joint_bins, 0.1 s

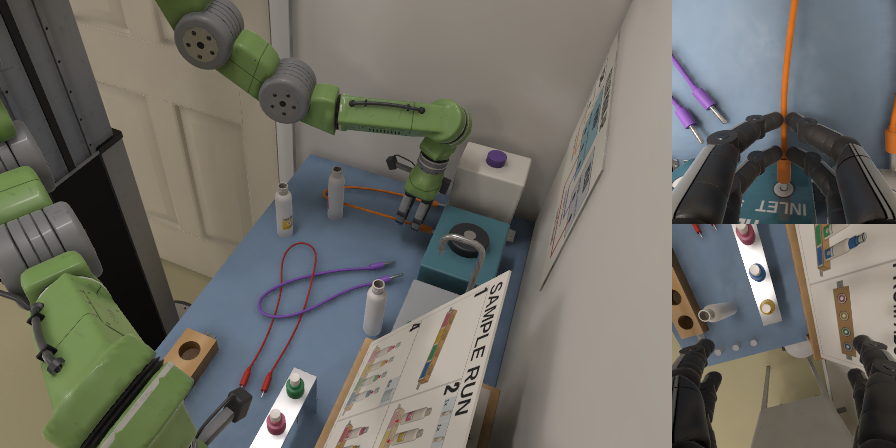R joints 27 13 61 43 116 156 100, 537 -417 277, 5 3 -100, 97 -22 4, 126, tips 18 -74 147, 18 74 147, -18 74 147, -18 -74 147. L joints 15 24 18 49 47 -123 -64, 548 305 59, -11 -11 -99, 3 99 -11, 1, tips 19 8 149, 18 -8 148, -18 -8 146, -18 10 146. Torso joints 806. Base. Camera 710 -512 867, -27 65 -71, 91 41 3

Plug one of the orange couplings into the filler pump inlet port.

128 129 127 128 128 128 128 255 128 128 128 128 128 128 128 128 128 128 128 128 128 131 126 125 127 130 127 0 128 126 126 128 131 124 128 131 125 128 125 125 128 128 128 128
